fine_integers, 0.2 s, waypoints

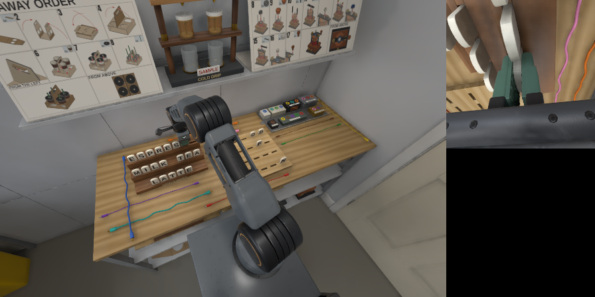R 616 97 130, 4 0 -100, 100 1 4, 7. Base. Camera 9 138 804, 57 -24 -79, -38 -92 0
61583,9659,13034,21909,22134,426,729,0,0,0

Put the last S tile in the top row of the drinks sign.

61592,9668,12952,21911,22143,454,2130,4,0,-3
